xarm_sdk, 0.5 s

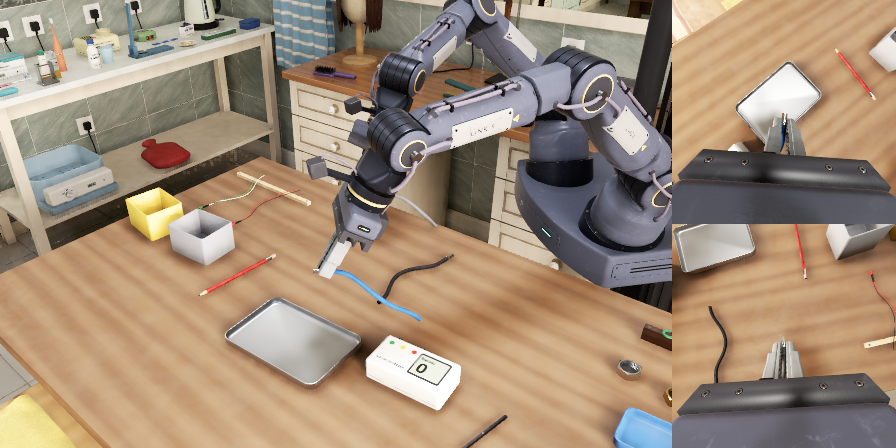R 603 116 113, 39 23 -89, 52 -85 1, 6. L 704 391 134, 47 -1 -88, -6 -100 -2, 7. Camera 781 1156 668, -10 -85 -51, -99 14 -3
right.set_servo_cartesian([602.7, 116.0, 113.5, 179.6, -27.0, 31.5])
right.set_gripper_position(49)
left.set_servo_cartesian([704.1, 390.8, 133.7, -178.9, -28.3, -3.9])
left.set_gripper_position(52)

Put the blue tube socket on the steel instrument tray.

right.set_servo_cartesian([641.3, 132.8, 30.2, 180.1, -27.0, 24.3])
right.set_gripper_position(0)
left.set_servo_cartesian([760.7, 407.1, 35.5, -180.1, -27.6, 7.3])
left.set_gripper_position(2)
